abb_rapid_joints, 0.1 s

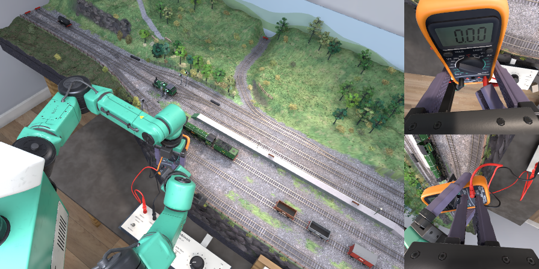R joints 126 -9 -139 95 47 17 29, 409 249 138, 1 72 -69, -71 -48 -51, 13. L joints 67 77 -63 125 88 -96 -73, 408 286 105, 0 0 -100, 86 -50 0, 69. Torso joints 819. Camera 339 -249 936, 18 61 -77, 98 -18 9
T_ROB_R: MoveAbsJ [125.7,-8.8,-139.0,94.9,46.9,16.7,29.2], vmax, fine, tool0;
T_ROB_R: g_MoveTo 12.9;
T_ROB_L: MoveAbsJ [67.3,76.6,-63.5,125.4,88.2,-96.4,-72.8], vmax, fine, tool0;
T_ROB_L: g_MoveTo 69.5;
Set_torso [818.6];

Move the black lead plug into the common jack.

T_ROB_R: MoveAbsJ [119.7,-0.2,-130.2,102.8,49.3,2.3,30.4], vmax, fine, tool0;
T_ROB_L: MoveAbsJ [67.4,76.4,-63.5,125.5,88.2,-96.7,-72.5], vmax, fine, tool0;
T_ROB_L: g_MoveTo 59.6;
